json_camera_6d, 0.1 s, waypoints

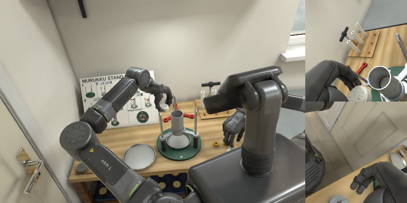R 358 177 915, 11 81 57, -85 38 -37, 32, tips 15 23 124, 23 70 125, 6 70 125, -10 40 66, -22 39 60. L 49 22 932, 11 81 57, -68 48 -55, 36, tips 15 -22 124, 23 -73 125, 6 -73 125, -10 -41 58, -22 -41 52. Base. Camera 794, -11 -81 -58
{"right": {"position": [0.358, 0.177, 0.915], "rotation": [0.516, 0.446, -0.731, -0.849, 0.378, -0.369], "gripper": 0.032, "thumb": [0.015, 0.023, 0.124], "index": [0.023, 0.070, 0.125], "middle": [0.006, 0.070, 0.125], "ring": [-0.010, 0.040, 0.066], "little": [-0.022, 0.039, 0.060]}, "left": {"position": [0.049, 0.022, 0.932], "rotation": [0.723, 0.329, -0.608, -0.682, 0.481, -0.551], "gripper": 0.036, "thumb": [0.015, -0.022, 0.124], "index": [0.023, -0.073, 0.125], "middle": [0.006, -0.073, 0.125], "ring": [-0.010, -0.041, 0.058], "little": [-0.022, -0.041, 0.052]}, "base": [0.000, 0.000, 0.000]}

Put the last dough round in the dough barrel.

{"right": {"position": [0.358, 0.177, 0.914], "rotation": [0.516, 0.446, -0.731, -0.849, 0.377, -0.369], "gripper": 0.032, "thumb": [0.015, 0.023, 0.124], "index": [0.023, 0.070, 0.125], "middle": [0.006, 0.069, 0.125], "ring": [-0.010, 0.041, 0.066], "little": [-0.021, 0.039, 0.059]}, "left": {"position": [0.088, 0.010, 0.924], "rotation": [0.717, 0.334, -0.613, -0.688, 0.480, -0.543], "gripper": 0.021, "thumb": [0.015, -0.027, 0.123], "index": [0.024, -0.071, 0.125], "middle": [0.006, -0.071, 0.124], "ring": [-0.010, -0.042, 0.057], "little": [-0.021, -0.040, 0.053]}, "base": [0.000, -0.001, 0.000]}
